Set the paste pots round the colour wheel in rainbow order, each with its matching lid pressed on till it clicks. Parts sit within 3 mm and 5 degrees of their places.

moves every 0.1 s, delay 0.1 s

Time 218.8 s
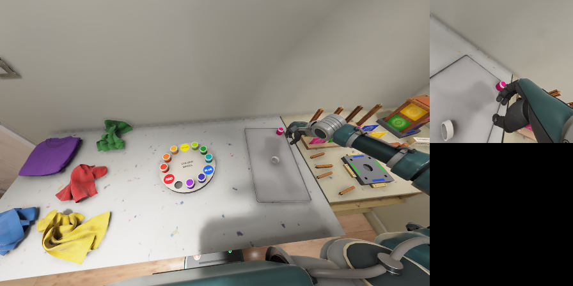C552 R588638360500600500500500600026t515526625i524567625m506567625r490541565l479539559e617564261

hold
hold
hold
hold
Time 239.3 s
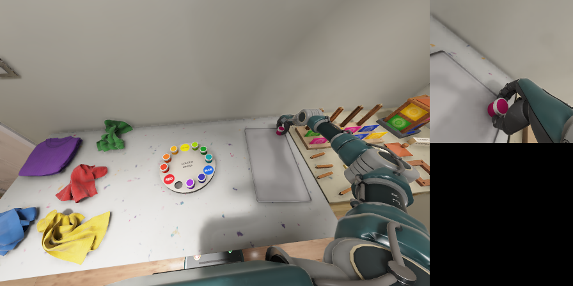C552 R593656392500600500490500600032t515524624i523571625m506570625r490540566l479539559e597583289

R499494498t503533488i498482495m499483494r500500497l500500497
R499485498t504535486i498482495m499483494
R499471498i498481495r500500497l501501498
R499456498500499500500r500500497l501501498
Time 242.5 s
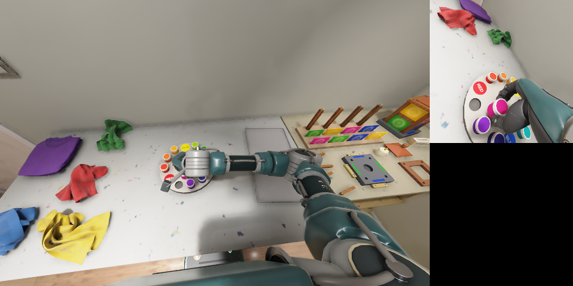C552 R460638314500600500430500571028t515525624i524568626m507567625r490543556l478541551e560601304

R483501489t502516496m499493498
R493501495500499501500t502517496
Ri499491498
hold
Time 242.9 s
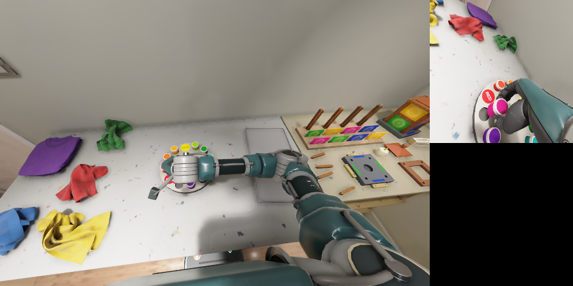C552 R455638312499600500428500570028t515525624i524568626m506567625r490543556l478541551e555603304

hold
hold
Rt502515496
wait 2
R500510499500500499500
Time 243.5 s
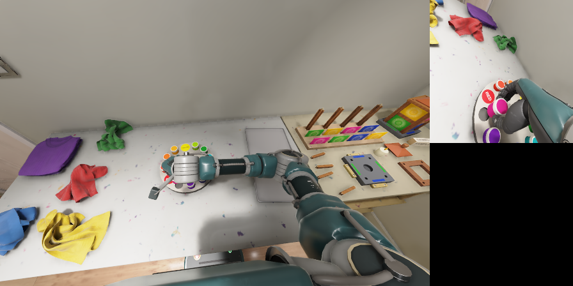C552 R455638312499600500428499570028t515525624i524568626m506567625r490543556l478541551e556603304

R500521498
R500527497e504507493
R500526498
R500521499
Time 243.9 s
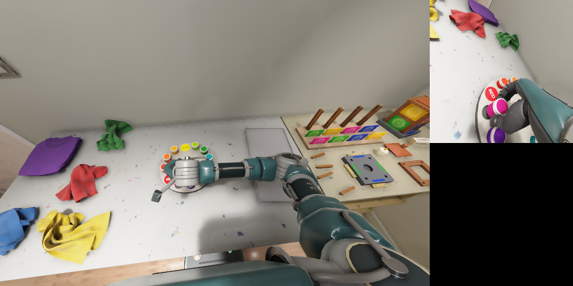C552 R456649311500600500429500570028t515525624i524568626m506567625r490543556l478541551e557606302

R499515499
R499511499
R499509499
R500505499
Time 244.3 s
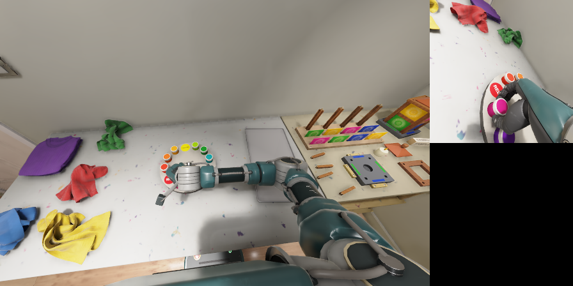C552 R456654311500600500428500570028t515525624i524568626m506567625r490543556l478541551e557608300

hold
hold
Rt501512497i498493498m500495498
R499500499t500504499i499498499m500498499
Rt500499500i500501500m500501500
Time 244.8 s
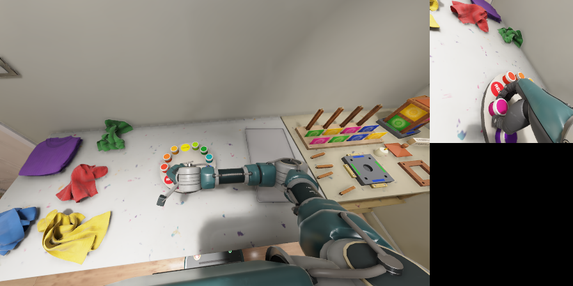C552 R455654311500600500428500570029t515524624i524568625m506567625r490543556l478541551e557608300

R500499499t500499500i501501500m500501500
Rt500499500i500502500m500502500
R499496499t500498500i500502500m500502500
R499484499500500501500t500495500i500507500m500507500r500499501l500499501
R500473498499500501500t500494500i500507500m500507500r500499502l501498503
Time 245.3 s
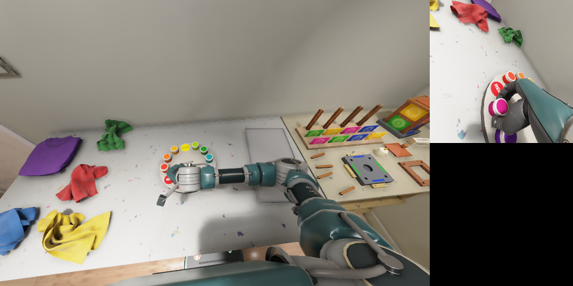C552 R456653311500600500429500570034t515522624i524571626m506570625r490543556l478541551e557607300

R505477494498500502500t500496500i500505500r500498506l501498505
R510489490498500502500r500499504
R513500488498500501500r500499507e516498496
R511506489498500501500r500499505l500500502
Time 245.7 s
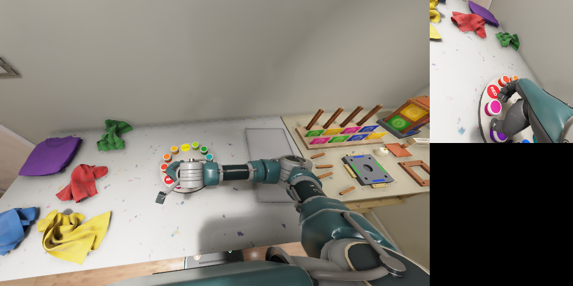C552 R459646308497600497429500570045t515517624i524577626m506577625r490541562l479539556e561605300

R506509493r500498503
R502511496r500500502l500500502
R500512498
R501514497l500500502
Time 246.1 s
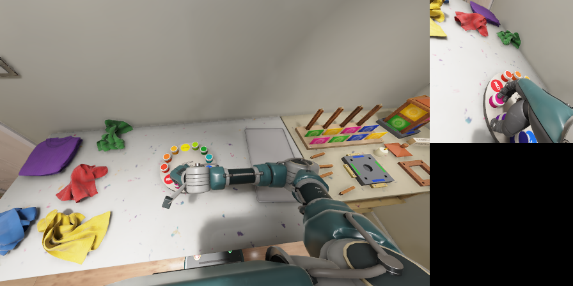C552 R461648307495600497429499570044t515517624i524576625m506576625r490540566l478539558e564607298

R502516496m501501501
R502518495i500501500
Rm501502502
hold
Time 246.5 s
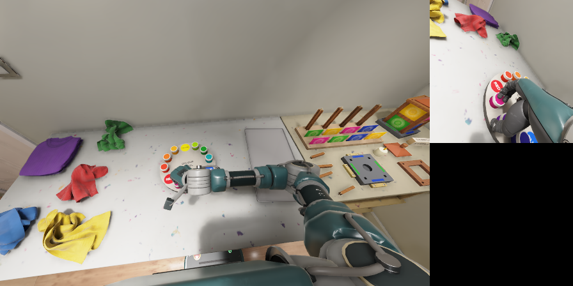C552 R460649307493600499429496570044t515517624i524576625m506575624r490541566l478539559e564608298

R502517496i499501501m501503503
hold
R502515496m501504503
R501505498
R500494500i499501501m502504503
